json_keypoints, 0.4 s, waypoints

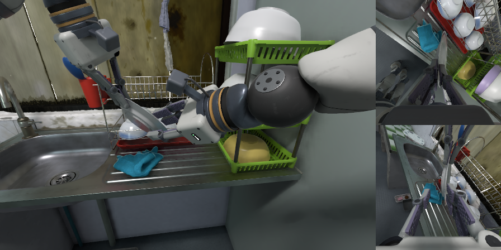R 401 151 201, 40 82 -40, 83 -15 53, 37. L 426 250 248, 37 -13 -92, 83 -40 39, 2. Camera 111 22 336, 89 21 -39, 23 -97 0
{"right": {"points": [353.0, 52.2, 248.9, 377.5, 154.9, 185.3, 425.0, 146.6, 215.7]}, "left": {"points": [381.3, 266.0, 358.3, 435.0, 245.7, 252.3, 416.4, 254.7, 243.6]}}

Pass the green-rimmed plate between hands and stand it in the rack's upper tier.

{"right": {"points": [317.6, 46.6, 214.6, 341.6, 148.4, 149.5, 388.5, 141.0, 179.2]}, "left": {"points": [385.7, 248.6, 437.2, 448.4, 250.0, 334.4, 433.0, 260.6, 327.2]}}
